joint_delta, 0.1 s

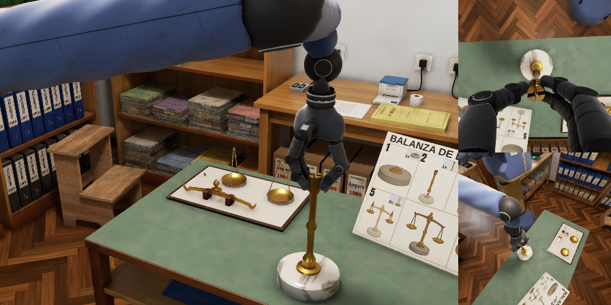R joints 115 59 -125 92 -78 11 26, 760 -572 1128, -2 -3 -100, -8 100 -3, 18, tips 0 -21 176, 15 19 177, -15 19 176. Torso joints 858. Base. Camera -166 -1076 1670, 71 57 -41, 63 -78 0

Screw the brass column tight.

R490505518501489493738485t500516493i500488496m500489496 T499
